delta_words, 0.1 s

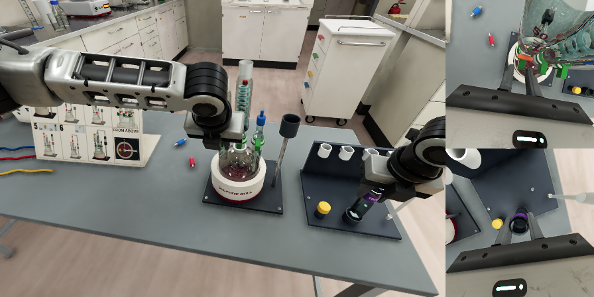R 347 390 271, 8 97 23, 94 0 -34, 31. L -7 313 365, 8 88 46, 98 0 -17, 24. Base. Head 8 42. Camera 515, 0 67 74, 100 0 0

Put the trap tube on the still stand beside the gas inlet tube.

R left 6 up 30 away 3 close 31 L left 18 near 23 B500500500 E499500
